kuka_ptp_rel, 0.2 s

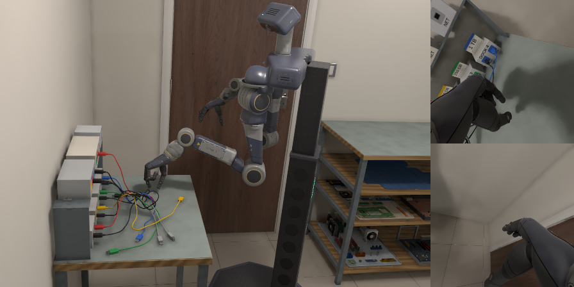R joints 27 5 -3 128 14 -98 -17, 390 -279 133, 0 0 -100, 100 0 0, 96, tips 15 -12 123, 21 106 124, 4 106 125, -13 107 122, -28 104 102. L joints 42 -2 -27 111 -11 -72 -5, 425 327 38, -5 21 -98, -97 -25 0, 10, tips 15 -29 125, 15 -65 125, 6 -43 74, -10 -40 66, -21 -39 59. Torso joints 662. Base. Camera -224 1760 834, 26 -90 -36, -95 -30 8

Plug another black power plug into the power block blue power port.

L: PTP_REL {A1 -0.51, A2 1.67, A3 -0.31, A4 0.40, A5 -1.02, A6 -3.45, A7 8.86}
L: GRIP(10.7)
